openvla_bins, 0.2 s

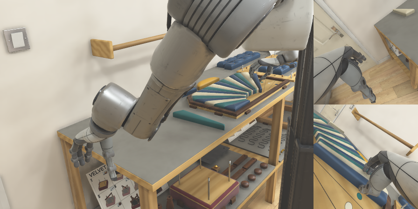R 585 -160 1717, -42 78 47, -90 -43 -9, 42, tips 14 22 134, 25 80 135, 6 80 135, -11 80 131. L -150 163 767, 6 92 38, 78 19 -60, 104, tips 9 10 133, 25 -112 135, 6 -113 135, -11 -113 131. Base. Camera 1403, -7 -92 -38

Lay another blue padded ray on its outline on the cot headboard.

126 127 129 128 128 128 103 128 128 128 128 128 128 128 128 128 128 128 128 128 128 128 128 128 128 255 128 128 128 128 128 128 128 128 128 128 128 128 128 128 128
